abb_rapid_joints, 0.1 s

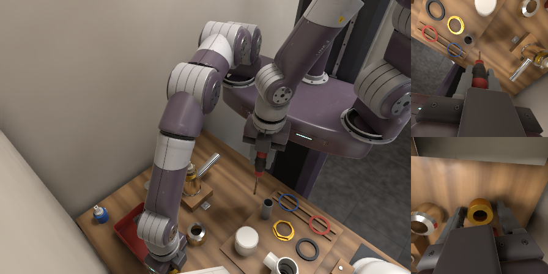R joints -15 66 16 57 0 40 -80, 554 -59 17, 0 0 -100, 100 8 0, 68. L joints -41 -2 35 119 -1 29 59, 266 12 205, 0 0 -100, 30 -96 0, 29. Torso joints 751. Base. Camera 681 169 725, -55 -44 -71, -60 80 -3
T_ROB_R: MoveAbsJ [-14.7,66.3,16.0,57.5,0.0,40.1,-80.0], vmax, fine, tool0;
T_ROB_R: g_MoveTo 68.4;
T_ROB_L: MoveAbsJ [-41.2,-2.5,34.7,118.8,-0.5,28.8,58.9], vmax, fine, tool0;
T_ROB_L: g_MoveTo 28.9;
Set_torso [751.3];
Set_base [0.0,0.0,0.0];

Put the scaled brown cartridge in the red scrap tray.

T_ROB_R: MoveAbsJ [-14.7,59.4,17.3,62.6,-0.3,40.1,-76.3], vmax, fine, tool0;
T_ROB_R: g_MoveTo 36.4;
T_ROB_L: MoveAbsJ [-41.3,-2.6,34.6,118.8,-0.6,28.8,59.0], vmax, fine, tool0;
T_ROB_L: g_MoveTo 0.0;
Set_base [-0.1,0.0,0.0];
